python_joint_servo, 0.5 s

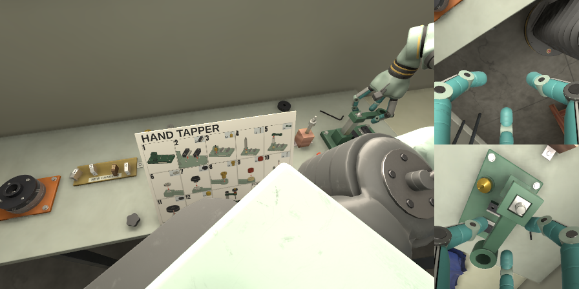R joints 110 116 -106 72 -135 112 133, 102 -765 156, -2 2 -100, 85 -52 -3, 54, tips 0 -36 147, 30 17 146, -30 17 147. L joints 123 60 -109 126 -106 107 -93, 376 286 319, 0 0 -100, -51 -86 0, 59, tips 0 37 146, 32 -18 147, -33 -19 147. Torso joints 486. Base. Head -42 54. Camera 77 -51 652, 44 -39 -81, -67 -74 0
right.servo_j([1.921, 2.016, -1.842, 1.259, -2.364, 1.949, 2.322])
right.gripper.move(0.054)
right.move_thumb(0.000, -0.036, 0.147)
right.move_index(0.030, 0.017, 0.146)
right.move_middle(-0.030, 0.017, 0.147)
left.servo_j([2.140, 1.056, -1.909, 2.191, -1.852, 1.874, -1.622])
left.gripper.move(0.059)
left.move_thumb(0.000, 0.037, 0.146)
left.move_index(0.032, -0.018, 0.147)
left.move_middle(-0.033, -0.019, 0.147)
torso.move(0.486)
base.move(0.000, 0.000, 0.000)
head.move(-0.731, 0.942)

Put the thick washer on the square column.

right.servo_j([1.838, 2.006, -1.714, 1.272, -2.393, 2.040, 2.280])
right.gripper.move(0.053)
right.move_thumb(0.000, -0.035, 0.147)
right.move_middle(-0.030, 0.017, 0.146)
left.servo_j([2.145, 1.055, -1.908, 2.188, -1.848, 1.879, -1.626])
left.move_index(0.033, -0.018, 0.147)
left.move_middle(-0.032, -0.019, 0.147)
torso.move(0.483)
